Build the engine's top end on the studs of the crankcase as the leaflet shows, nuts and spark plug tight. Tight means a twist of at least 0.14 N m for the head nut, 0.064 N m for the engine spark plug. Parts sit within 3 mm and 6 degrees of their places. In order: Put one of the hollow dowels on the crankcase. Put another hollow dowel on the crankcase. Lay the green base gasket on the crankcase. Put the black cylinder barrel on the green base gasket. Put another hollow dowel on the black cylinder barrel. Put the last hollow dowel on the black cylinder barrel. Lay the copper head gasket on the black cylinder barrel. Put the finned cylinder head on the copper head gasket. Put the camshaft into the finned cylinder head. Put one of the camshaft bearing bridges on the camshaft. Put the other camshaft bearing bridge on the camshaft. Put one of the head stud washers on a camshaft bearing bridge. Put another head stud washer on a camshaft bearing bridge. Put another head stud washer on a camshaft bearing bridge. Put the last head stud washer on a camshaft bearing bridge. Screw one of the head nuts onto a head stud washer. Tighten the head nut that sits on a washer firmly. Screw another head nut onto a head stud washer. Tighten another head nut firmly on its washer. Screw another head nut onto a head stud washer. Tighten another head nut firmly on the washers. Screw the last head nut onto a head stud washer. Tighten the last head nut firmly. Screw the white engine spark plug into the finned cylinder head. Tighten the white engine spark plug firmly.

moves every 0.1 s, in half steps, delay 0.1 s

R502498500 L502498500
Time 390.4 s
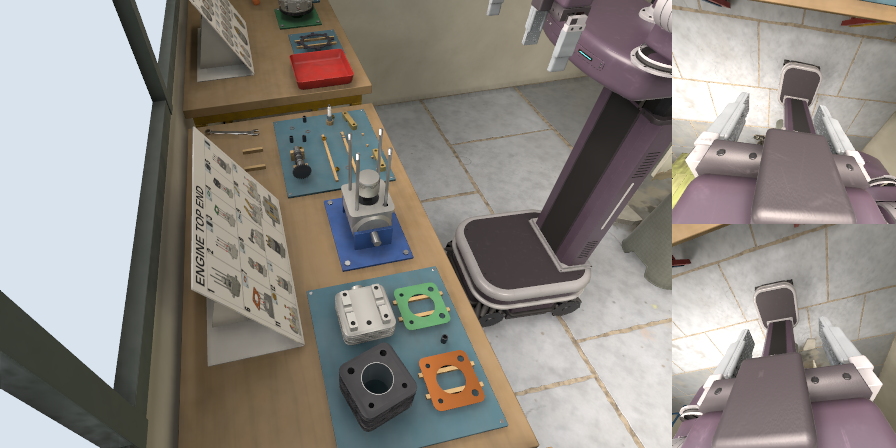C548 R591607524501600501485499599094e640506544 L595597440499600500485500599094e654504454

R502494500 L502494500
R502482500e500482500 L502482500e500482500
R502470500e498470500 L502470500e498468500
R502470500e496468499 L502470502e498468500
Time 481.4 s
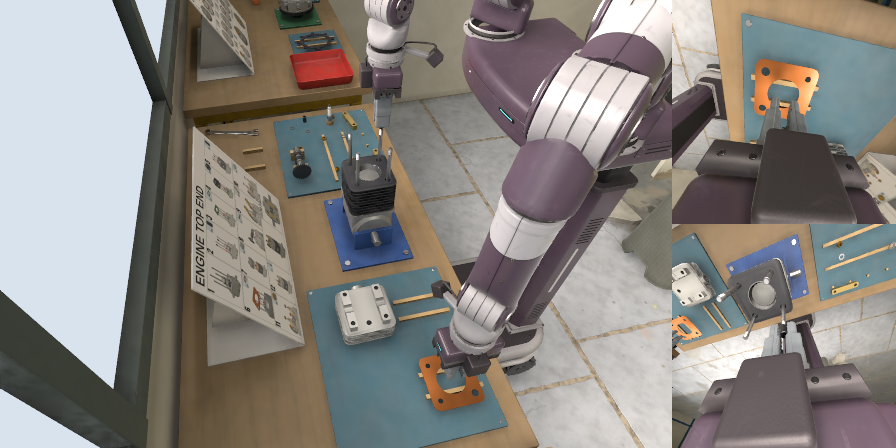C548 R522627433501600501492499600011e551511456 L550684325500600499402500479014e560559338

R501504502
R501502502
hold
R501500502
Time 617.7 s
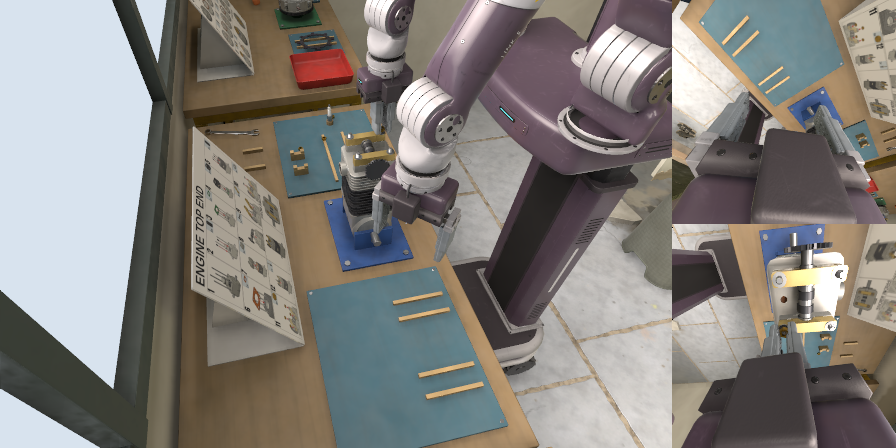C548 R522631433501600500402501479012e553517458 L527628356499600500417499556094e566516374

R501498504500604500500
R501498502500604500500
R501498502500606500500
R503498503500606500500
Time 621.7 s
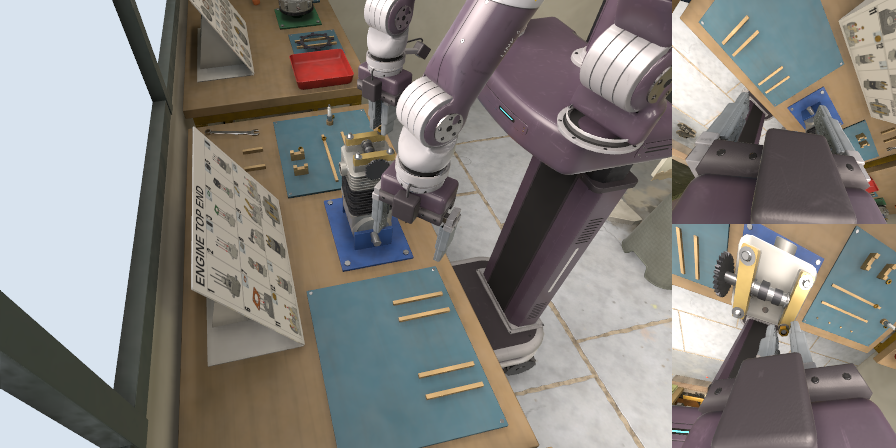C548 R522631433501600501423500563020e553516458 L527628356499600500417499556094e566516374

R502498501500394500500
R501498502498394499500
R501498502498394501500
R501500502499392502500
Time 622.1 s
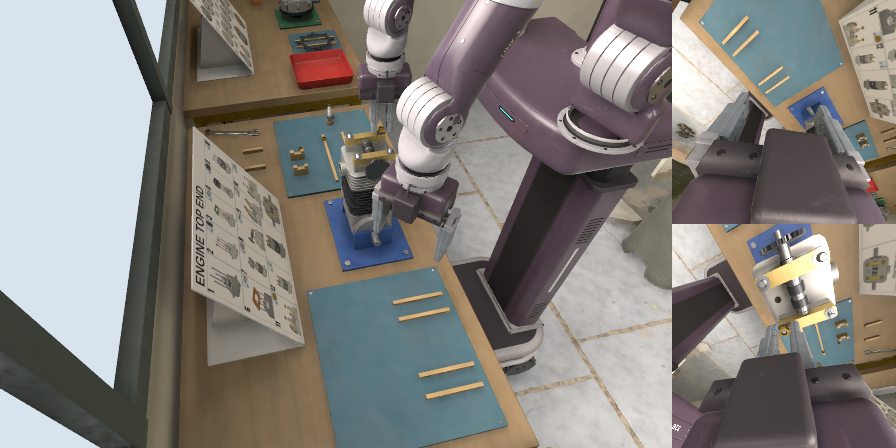C548 R522631433501600500401501488020e553517458 L527628356499600500417499556094e566516374

R501498502500394500500
R501498502500394500500
R502498501499394502500
R502498501499394502500
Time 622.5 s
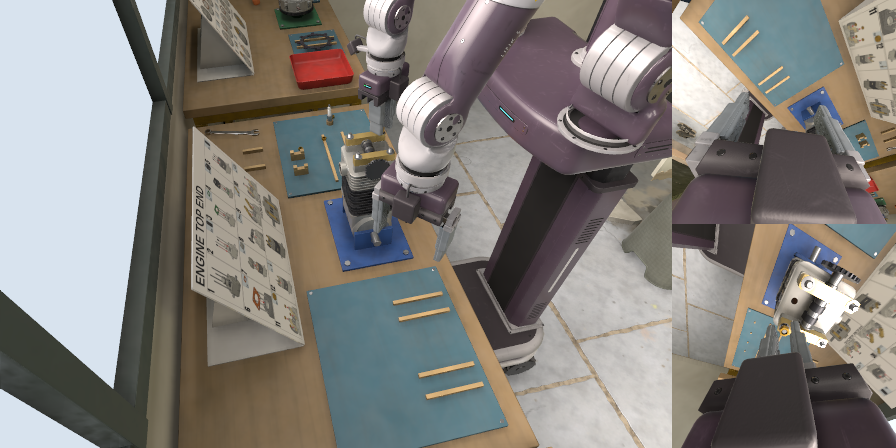C548 R522631433501600501440501420020e553517458 L527628356499600500417499556094e566516374

R501498502500394500500
R501498502500394500500
R501498502498416499500
R502498501498460499500
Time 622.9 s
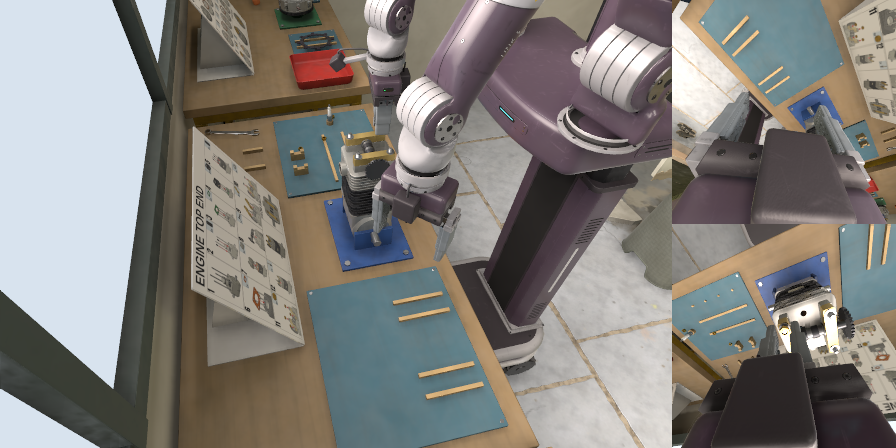C548 R522631433501600501514501401020e553516458 L527628356499600500417499556094e566516374

hold
hold
R501500502500500500493
hold
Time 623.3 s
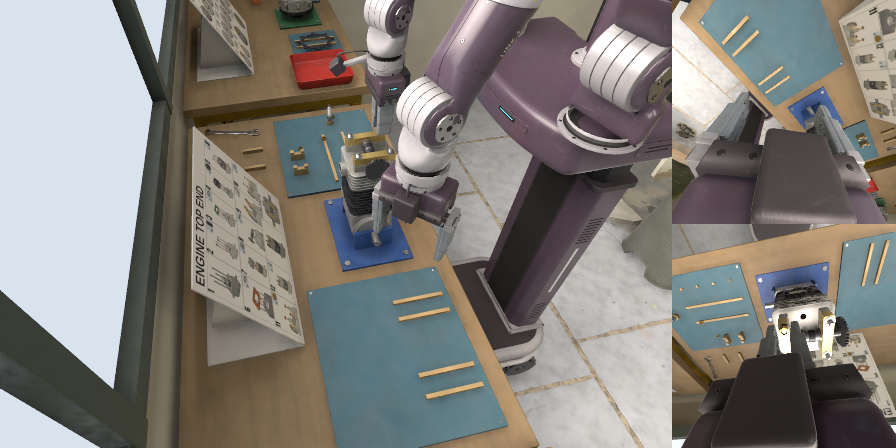C548 R522631433501600500524500403020e553516458 L527628356499600500417499556094e566516374

hold
R501498502500500500495
hold
R503498503500500500496
R503498503499526502500
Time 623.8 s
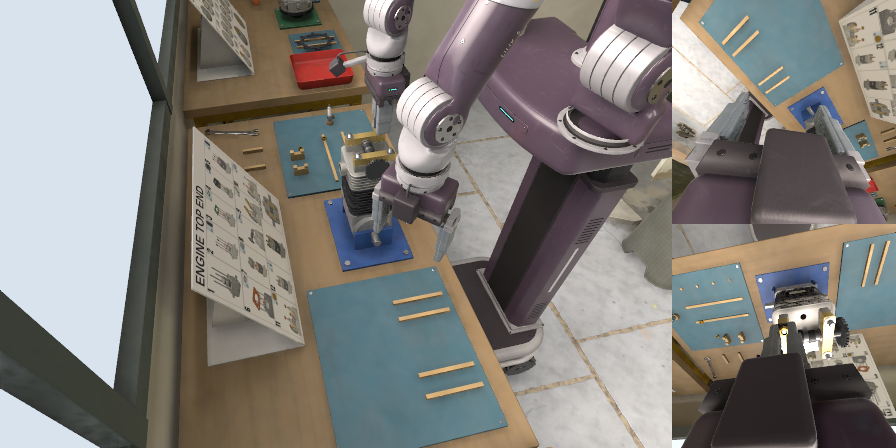C548 R522631433501600501524500403012e553517458 L527628356499600500417499556094e566516374

R501498502500568500500
R501498502500596500500
R501498502502604501500
R501498502502606501500
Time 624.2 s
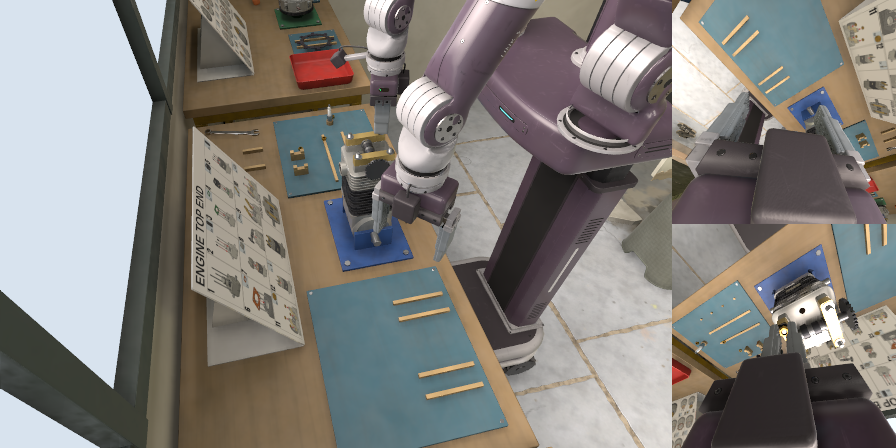C548 R522631433501600500481500402012e553516458 L527628356499600500417499556094e566516374

R501498502500606500500
R501498502500606500500
R501498502501606498500
R501498502500606500500
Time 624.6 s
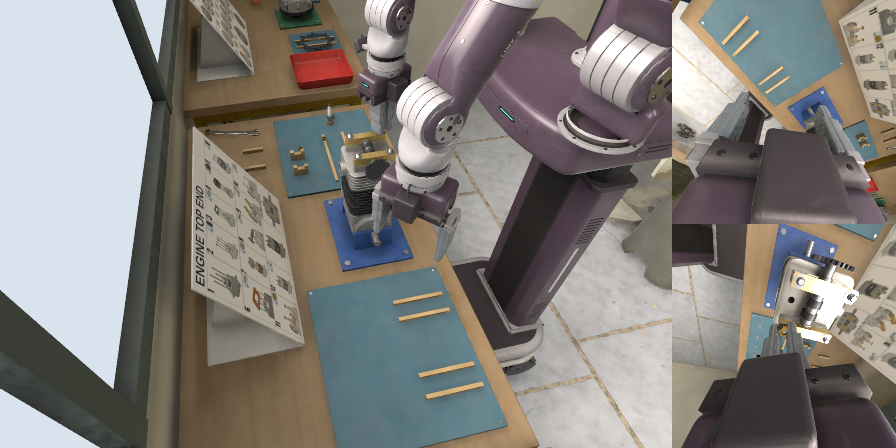C548 R522631433501600501416501446012e553516458 L527628356499600500417499556094e566516374

R501498502500606500500
R501498502500606500500
R501498502500608500500
R501498502500608500500
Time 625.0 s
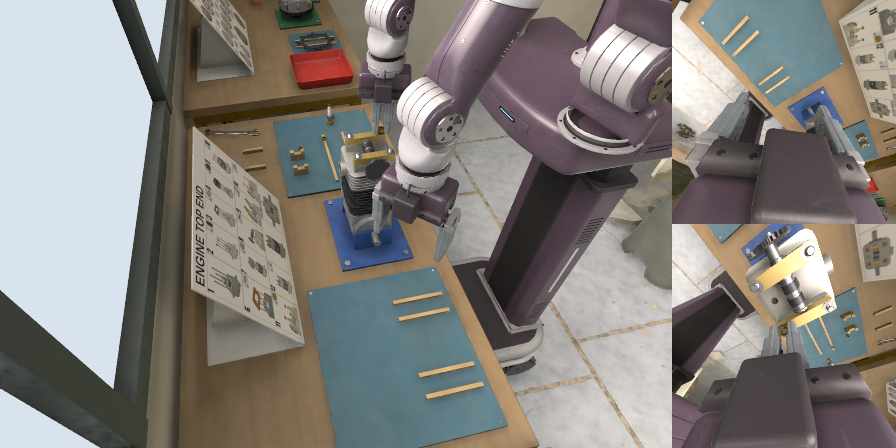C548 R522631433501600501403500522012e553516458 L527628356499600500417499556094e566516374

R501498502500606500500
R501498502500606500500
R501498502500608500500
R501498502500606500500
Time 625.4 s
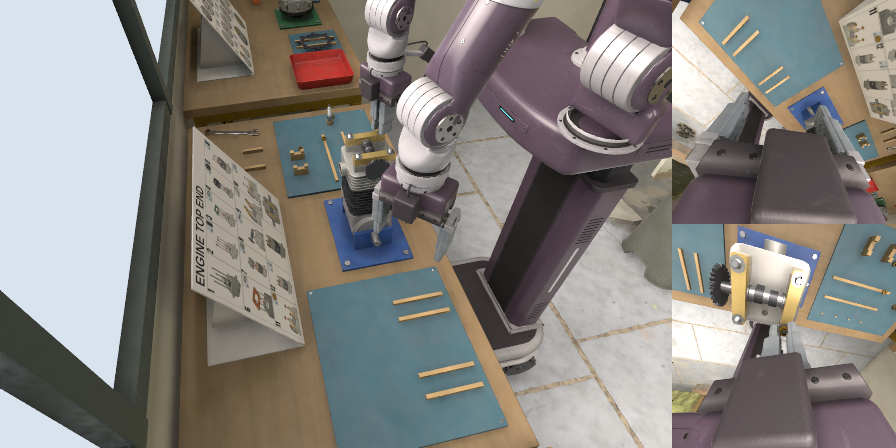C548 R522631433501600501449500586012e553516458 L527628356499600500417499556094e566516374

R501498502500606500500
R501498502500606500500
R501498502500606500500
R501498502500606500500
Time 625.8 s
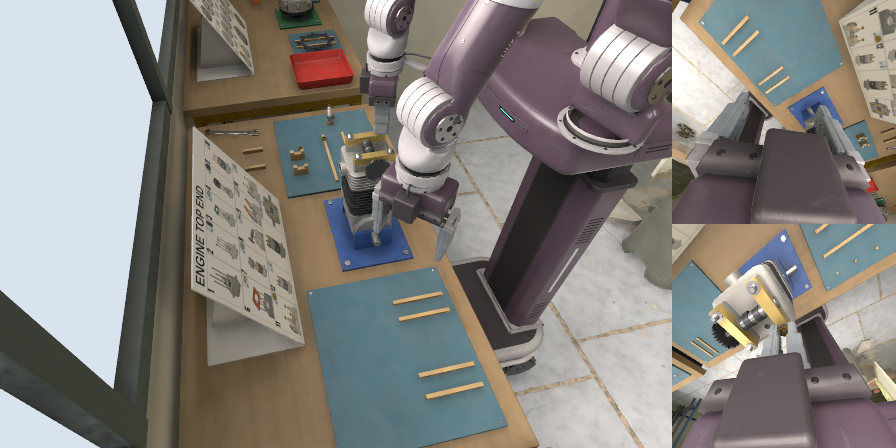C548 R522631433501600501527499596012e553517458 L527628356499600500417499556094e566516374

R501498502500606500500
R501498502500608500500
R501498502500606500500
R501498502500606500500
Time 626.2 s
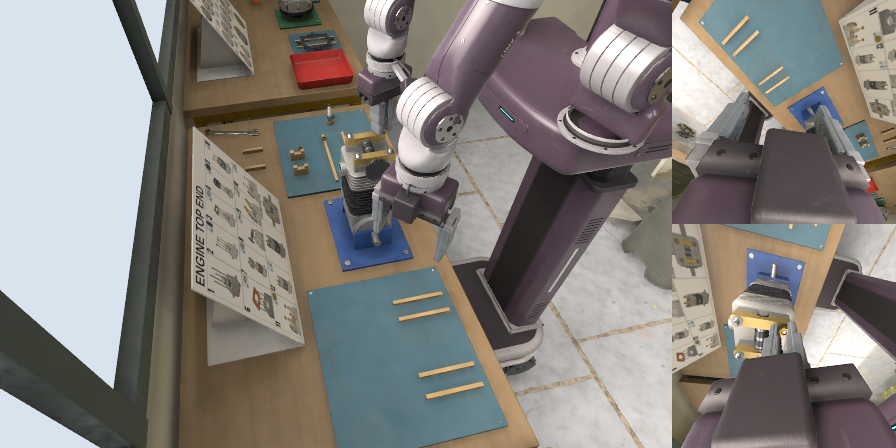C548 R522631433501600501588499547012e553517458 L527628356499600500417499556094e566516374

R501498502502606501500
R501498502502582501510
R501498502500540500508
hold
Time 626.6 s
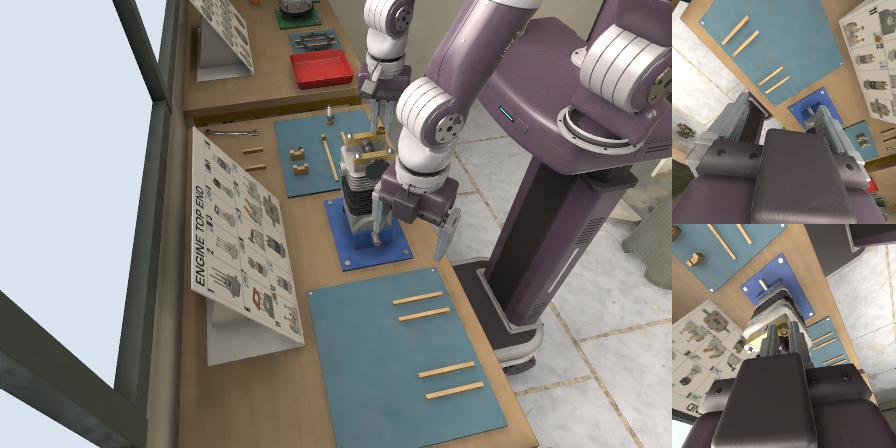C548 R522631433501600501597499476022e553517458 L527628356499600500417499556094e566516374

hold
hold
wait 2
R501500502500454500500
R501500502500410500500
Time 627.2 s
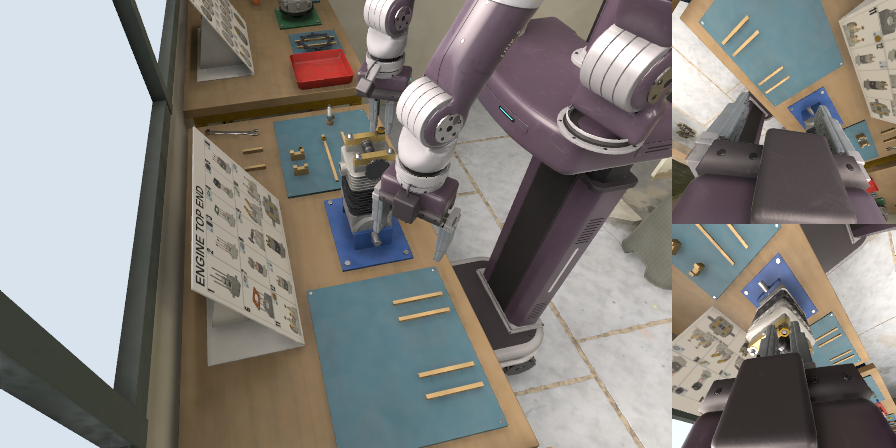C548 R522631433501600501596499472020e553517458 L527628356499600500417499556094e566516374

R501498502499394502500
R503498503498394499500
R503498503498394499500
R502498501500394500500
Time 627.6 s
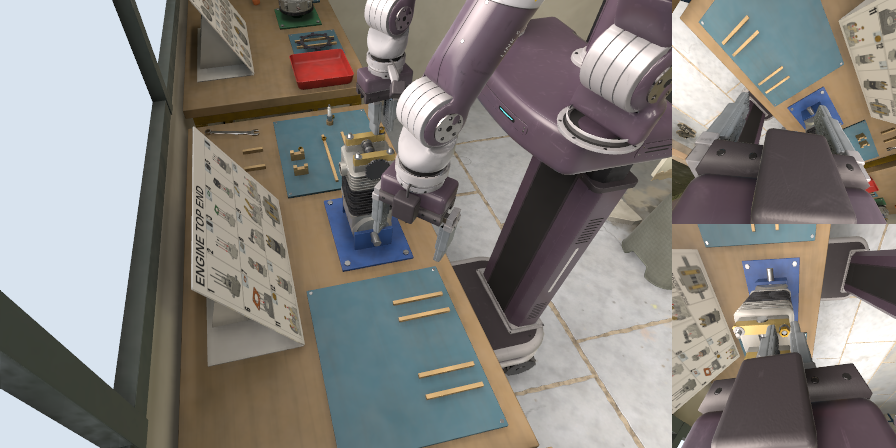C548 R522631433501600501590499543020e553517458 L527628356499600500417499556094e566516374

R502498501500394500500
R500498500500392500500
R501498502500392500500
R501500502500394500500
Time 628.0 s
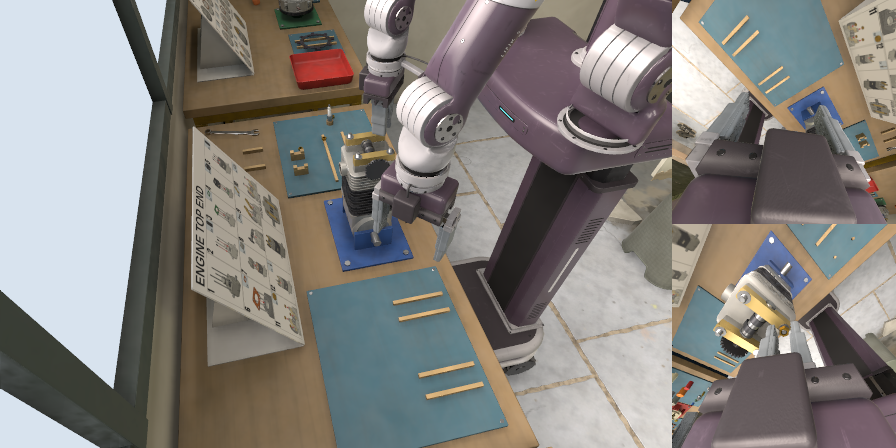C548 R522631433501600501531499595020e553517458 L527628356499600500417499556094e566516374

R501500502498396499500
R501498502498394499500
R501498502500392500500
R502498501500392500500
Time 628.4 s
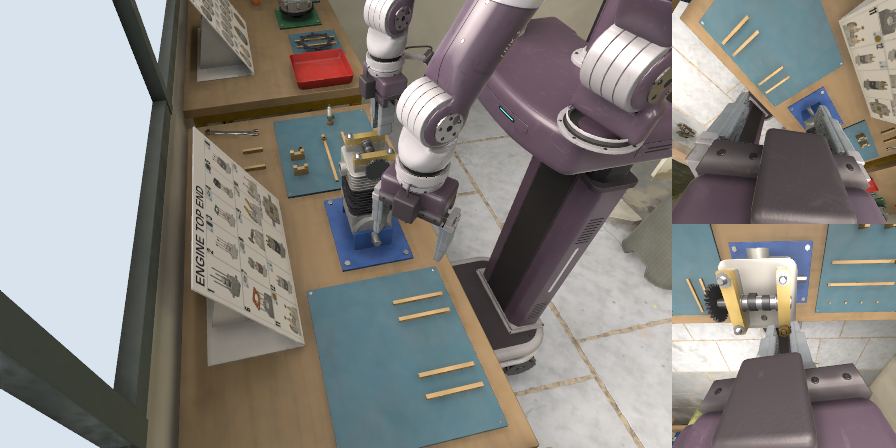C548 R522631433501600500453500589020e553517458 L527628356499600500417499556094e566516374

R502498501500394500500
R501498502499394502500
R501500502499394502500
R503500503500394500500
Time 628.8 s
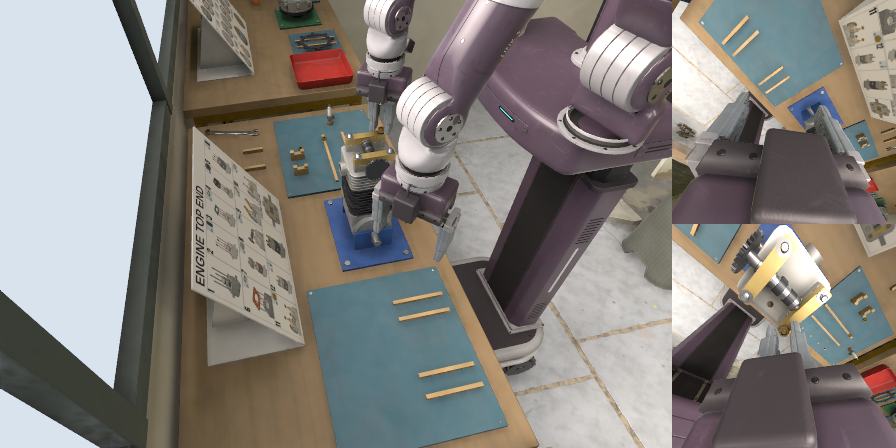C548 R522631433501600501404501528020e553517458 L527628356499600500417499556094e566516374

R502498501500394500500
R502498501500394500500
R501498502500394500500
R501498502498394499500
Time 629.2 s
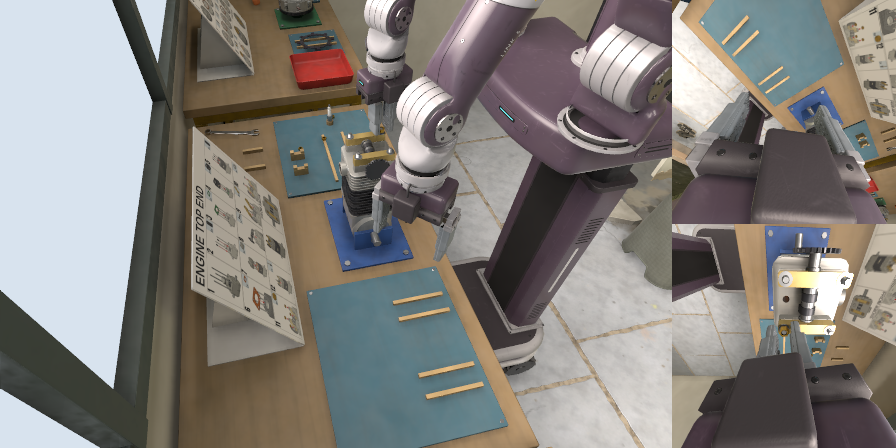C548 R522631433501600501413501450020e553517458 L527628356499600500417499556094e566516374

R501498502498394499500
R501498502499392502500
R501498502499394502500
R502498501500402500500
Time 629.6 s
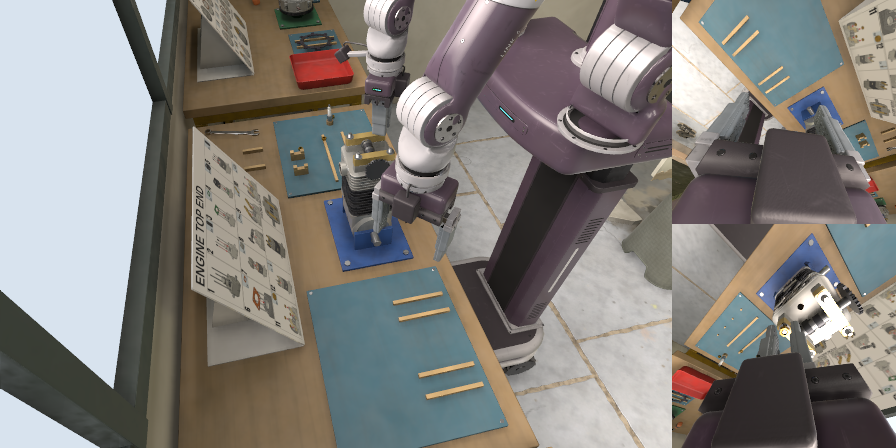C548 R522631433501600501476501403020e553517458 L527628356499600500417499556094e566516374

R502498501500438500500
hold
hold
R501500502498500499493
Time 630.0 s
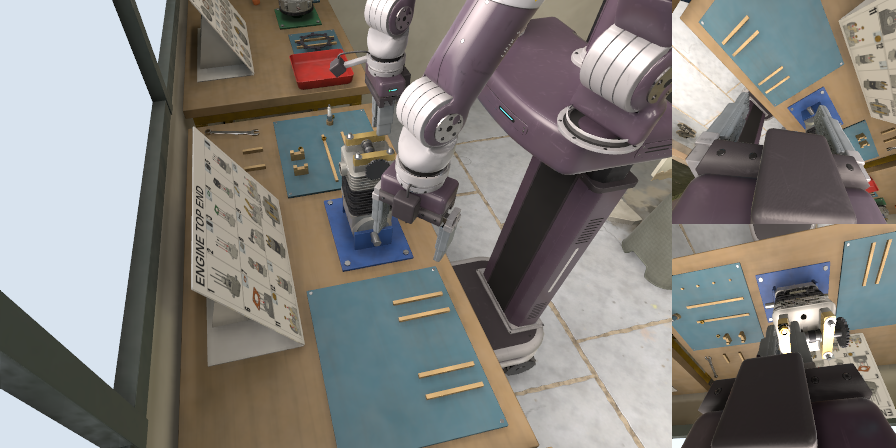C548 R522631433501600501524501403020e553517458 L527628356499600500417499556094e566516374

hold
R501498502500500500495
hold
R501498502500508500500
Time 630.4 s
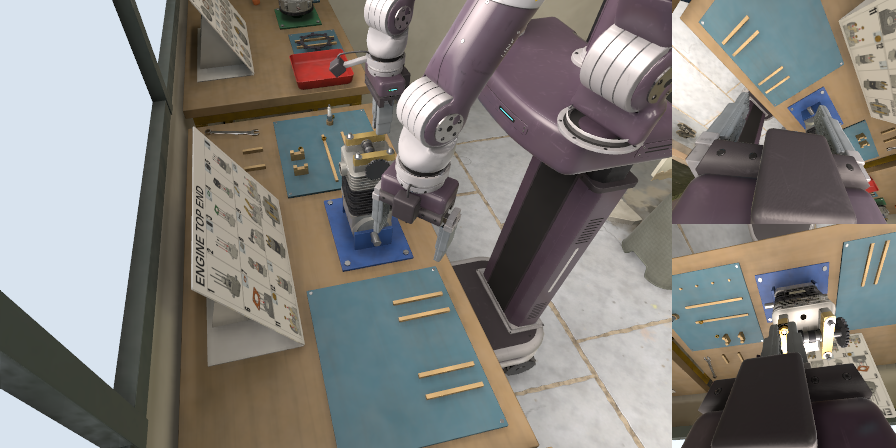C548 R522631433501600500524500403012e553517458 L527628356499600500417499556094e566516374

R501498502500546500500
R501500502500586500496
R501500502502604501500
R501500502502606501500
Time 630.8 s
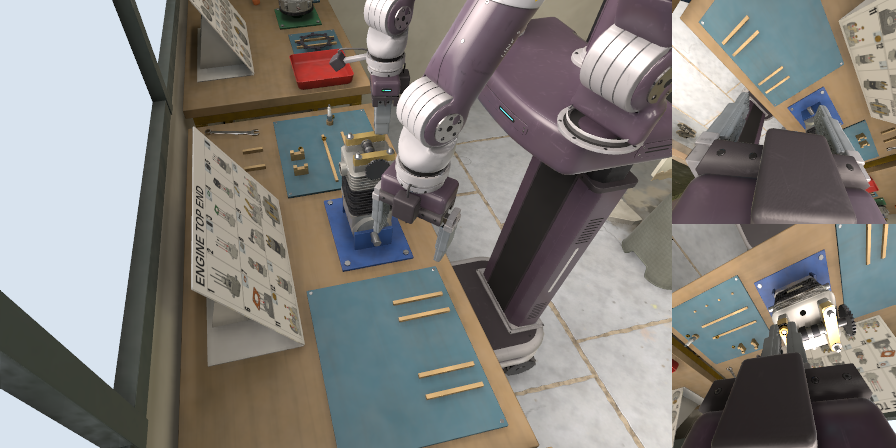C548 R522631433501600500491500400012e553517458 L527628356499600500417499556094e566516374

R501500502500606500500
R501500502500606500500
R501500502500606500500
R501500502500606500500
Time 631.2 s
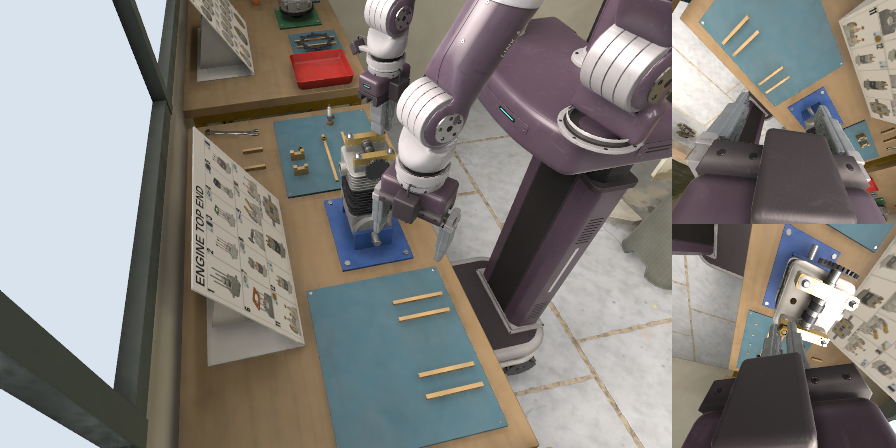C548 R522631433501600501422501438012e553517458 L527628356499600500417499556094e566516374

R501500502500606500500
R501500502500606500500
R501500502500606500500
R501500502500608500500
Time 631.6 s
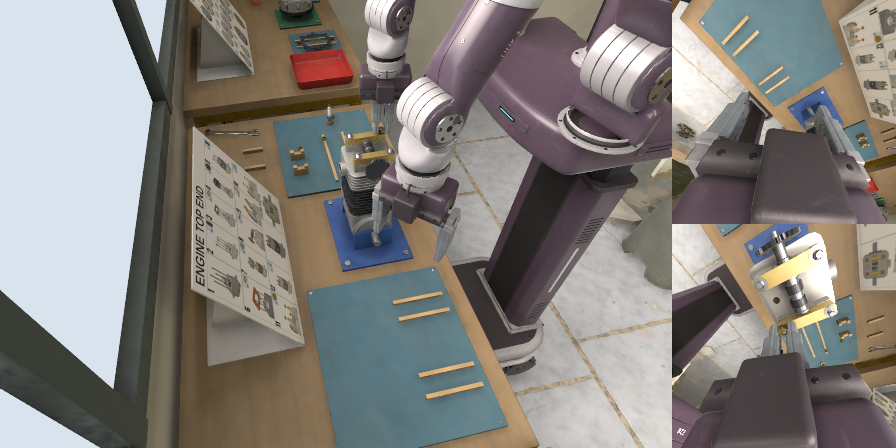C548 R522631433501600501401501513012e553517458 L527628356499600500417499556094e566516374

R501500502500606500500
R501500502500606500500
R501500502500606500500
R501500502500606500500
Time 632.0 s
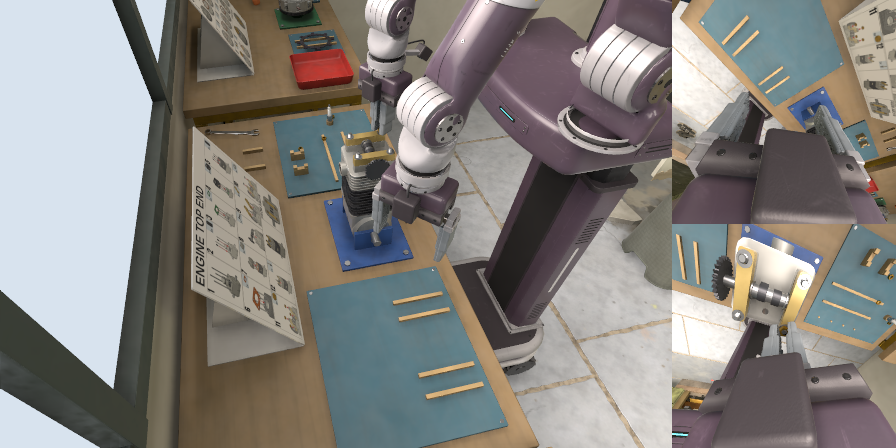C548 R522631433500600501441500580012e553517458 L527628356499600500417499556094e566516374

R501500502500608500500
R501500502500606500500
R501500502500606500500
R501500502500606500500
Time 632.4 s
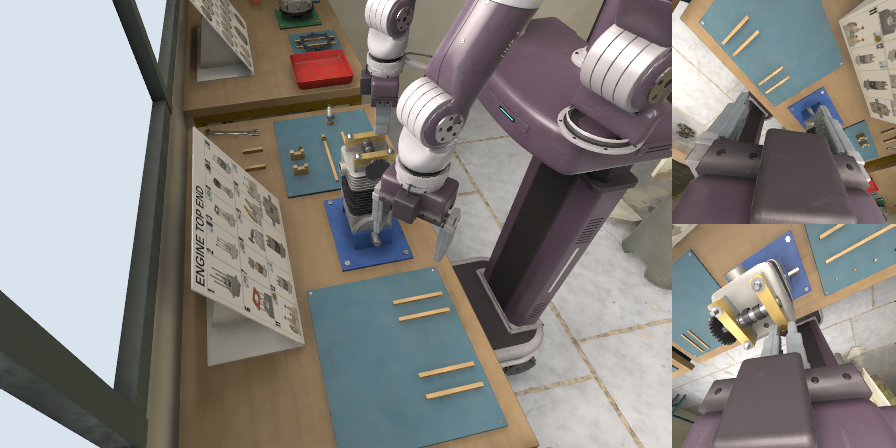C548 R522631433501600501517499599012e553517458 L527628356499600500417499556094e566516374

R501500502500606500500
R501500502500606500500
R501500502500606500500
R501500502500608500500
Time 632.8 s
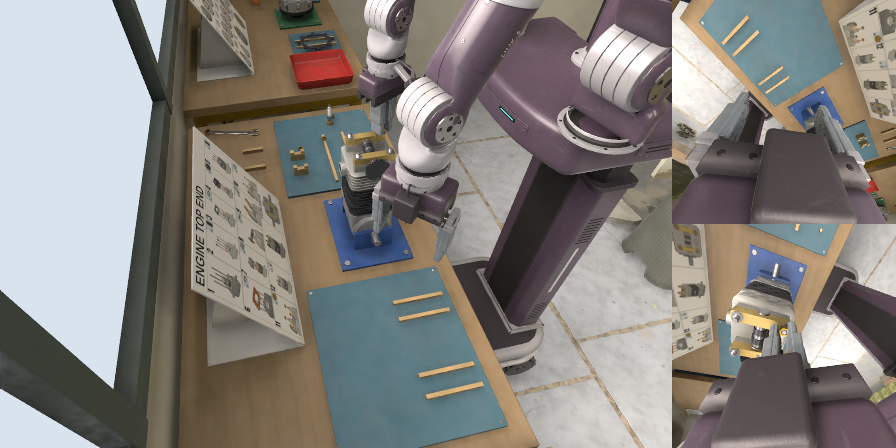C548 R522631433501600501583499556012e552517458 L527628356499600500417499556094e566516374

R501500502500608500500
R501500502500598500510
R501500502500560500508
R501498502500520500500
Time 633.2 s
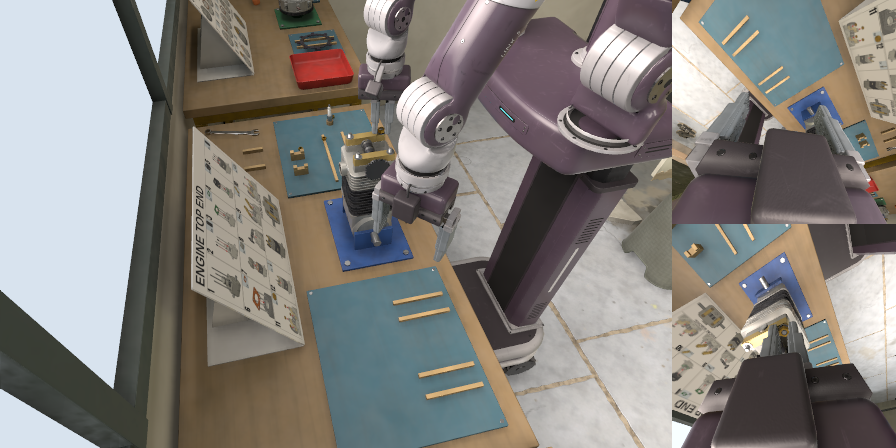C548 R522631433501600500598499481022e552517458 L527628356499600500417499556094e566516374

hold
hold
hold
hold
hold
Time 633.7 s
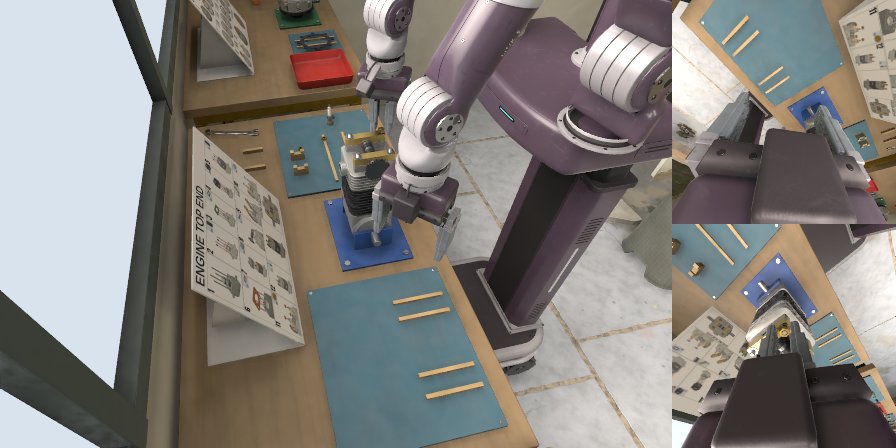C548 R522631433501600501596499472020e552517458 L527628356499600500417499556094e566516375

R501500502499456502500
R501500502499412502500
R502498501500396500500
R502498501500394500500
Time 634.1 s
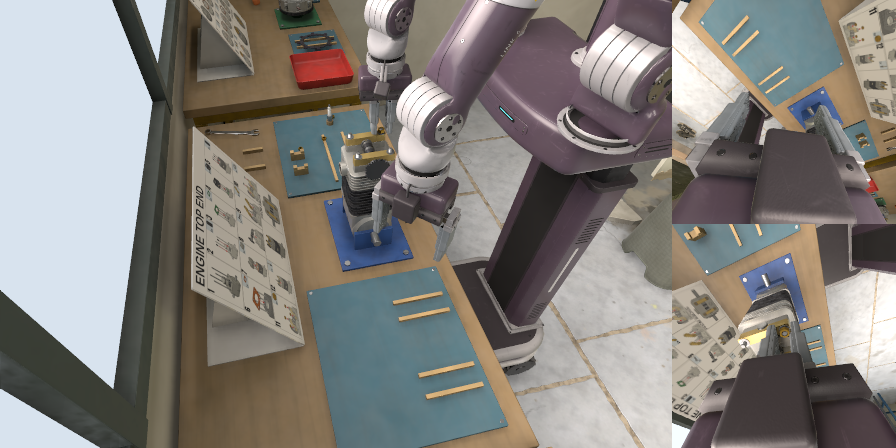C548 R522632433501600501599499514020e552517458 L527628356499600500417499556094e566516374

R501498502500394500500
R501498502500394500500
R501498502498392499500
R502498501498392499500
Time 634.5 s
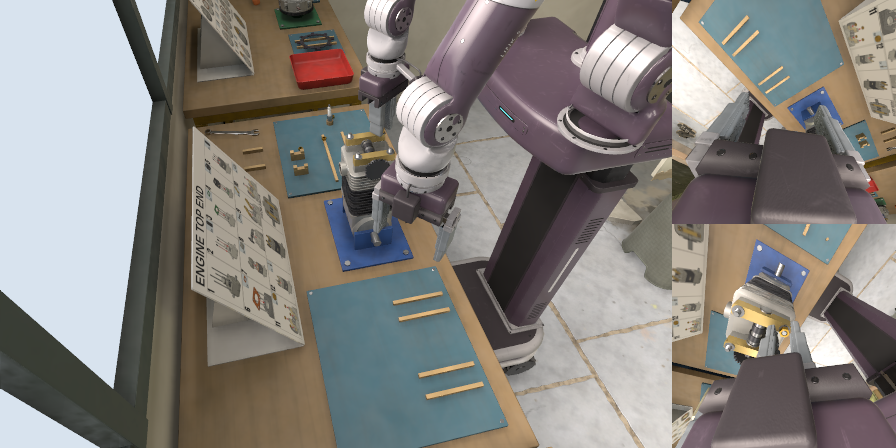C548 R522631433501600501558499581020e553517458 L527628356499600500417499556094e566516374

R501500502500394500500
R501500502500394500500
R504498501500394500500
R502498501500394500500
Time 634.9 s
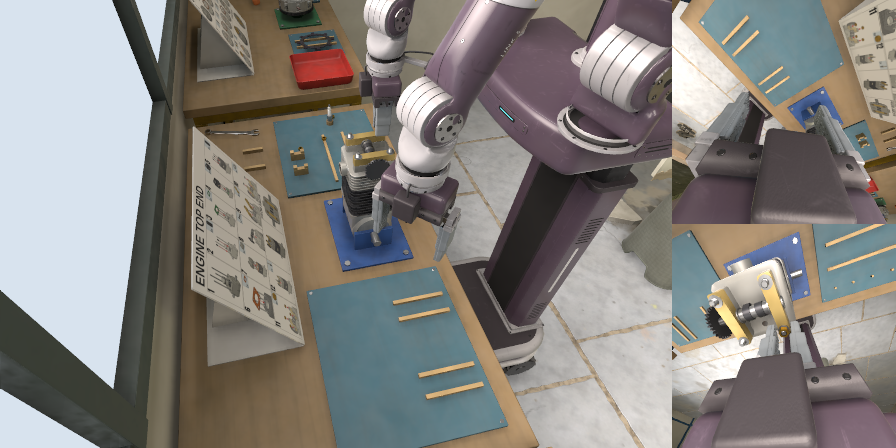C548 R522632433501600501482500598020e552517458 L527628356499600500417499556094e566516374

R501498502500392500500
R501498502500392500500
R501498502500394500500
R501500502500394500500
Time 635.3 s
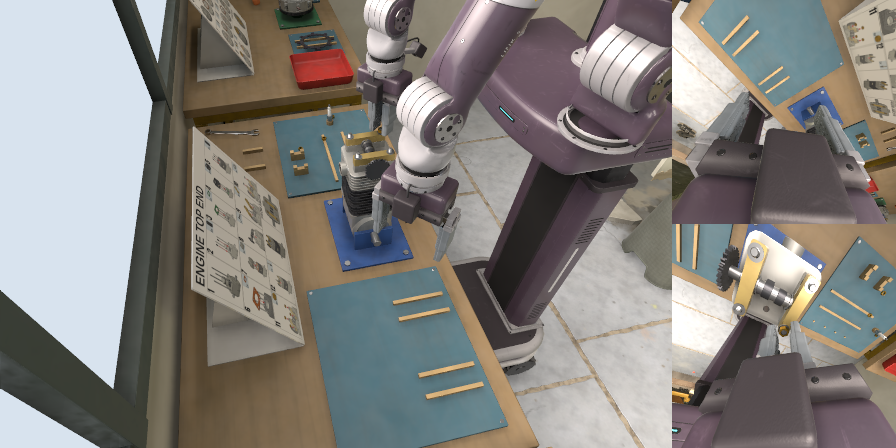C548 R522631433501600501416500555020e552517458 L527628356499600500417499556094e566516374

R501500502498394499500
R504498501498394499500
R504498501499392502500
R501498502499392502500
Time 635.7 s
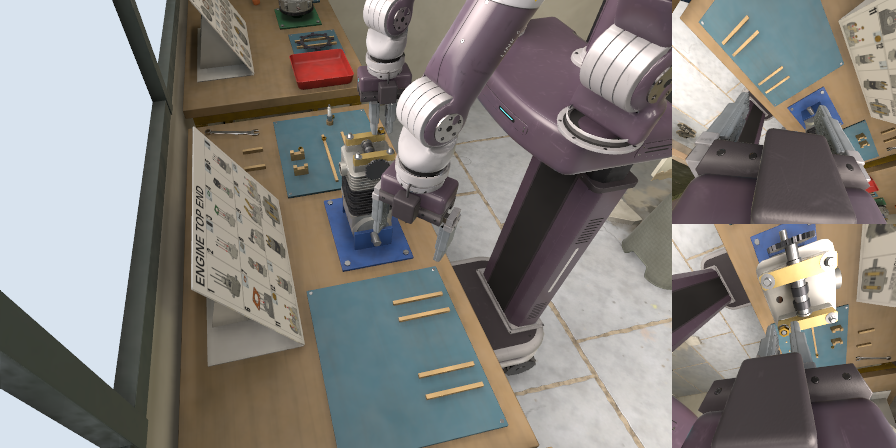C548 R522631433501600501402502478020e552517458 L527628356499600500417499556094e566516374

R501498502500394500500
R501498502500394500500
R502500501498394499500
R502500501498394499500
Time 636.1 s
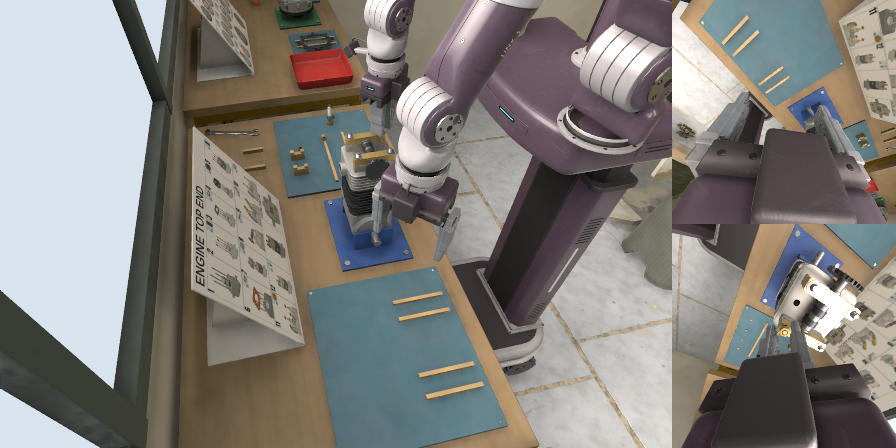C548 R522631433501600501448501415020e552517458 L527628356499600500417499556094e566516374

R501498502499392502500
R501498502499400502500
R501498502500438500500
hold
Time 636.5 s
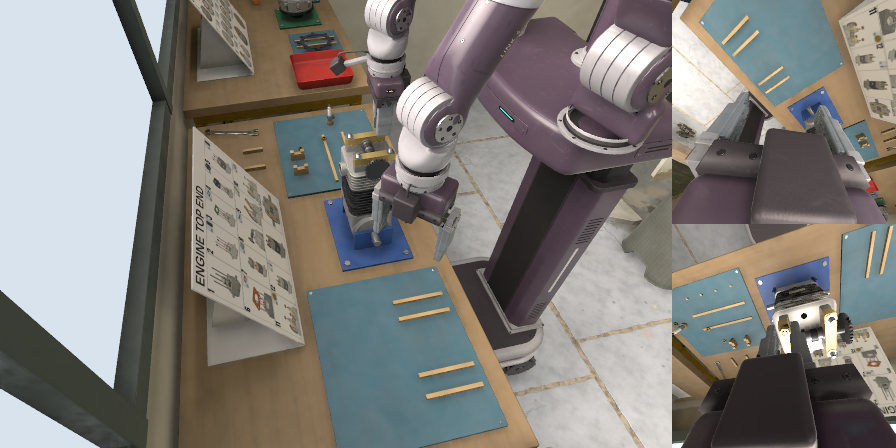C548 R522632433501600501520501402020e553517458 L527628356499600500417499556094e566516374

hold
R502498501498500499493
hold
R501498502500500500495
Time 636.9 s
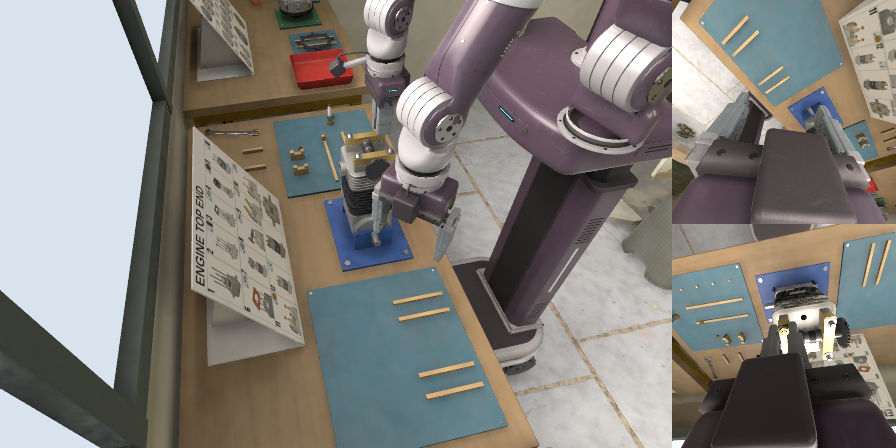C548 R522631433501600500524500403013e552517458 L527628356499600500417499556094e566516374

hold
R501498502500508500495
R501500502500546500500
R501500502500586500500
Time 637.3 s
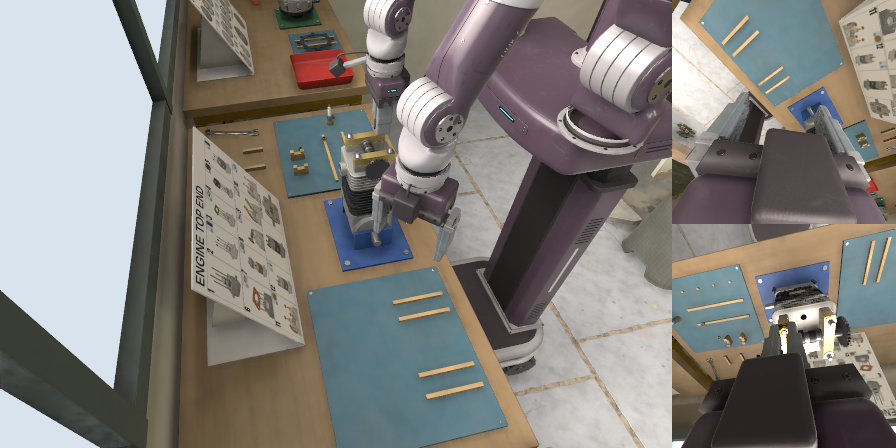C548 R522631433501600501517500401012e552517458 L527628356499600500417499556094e566516374

R501500502500602500500
R501500502502604501500
R501500502502606501500
R501500502500606500500
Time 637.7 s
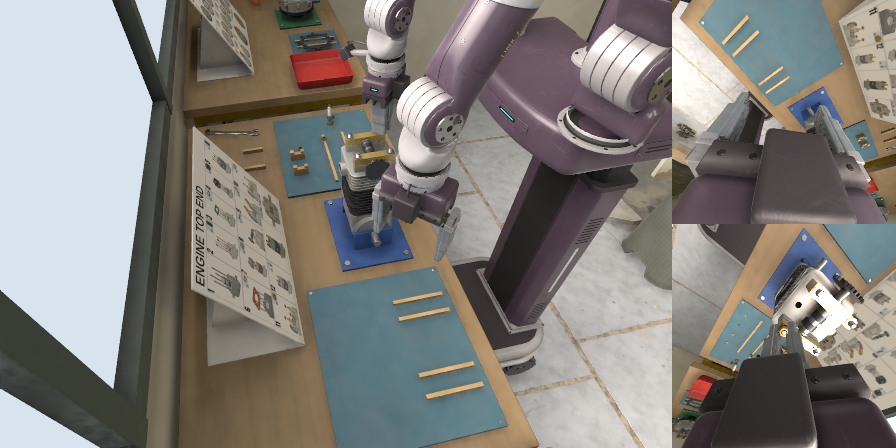C548 R522631433501600501444501417012e552517458 L527628356499600500417499556094e566516374

R501500502500608500500
R501500502500608500500
R501500502500606500500
R501500502500606500500
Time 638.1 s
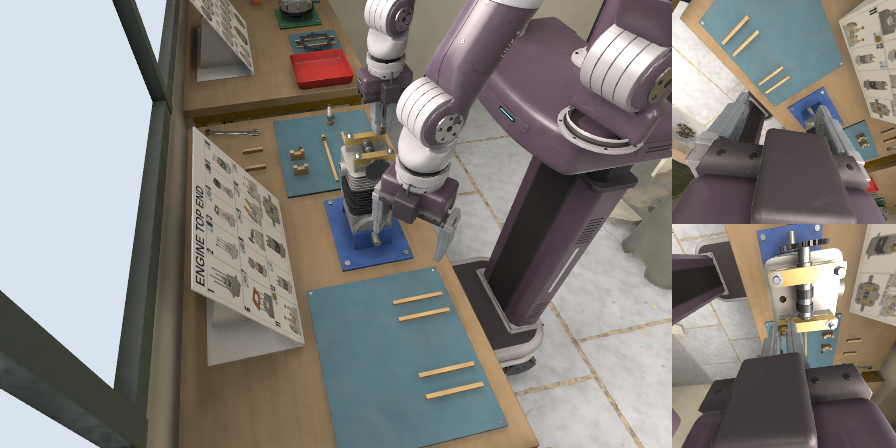C548 R522631433501600500401501483012e552517458 L527628356499600500417499556094e566516374

R501500502500606500500
R501500502500606500500
R501500502501606498500
R501500502501606498500
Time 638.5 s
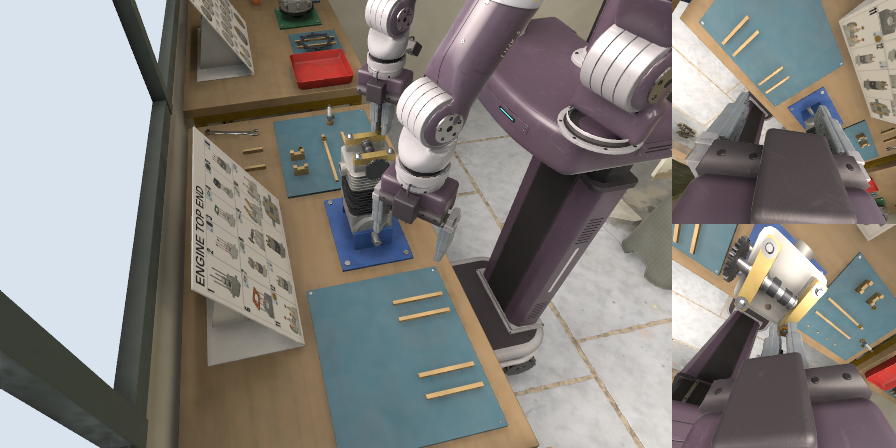C548 R522632433500600501419500559012e553517458 L527628356499600500417499556094e566516374

R501500502500608500500
R501500502500608500500
R501500502500606500500
R501500502500606500500
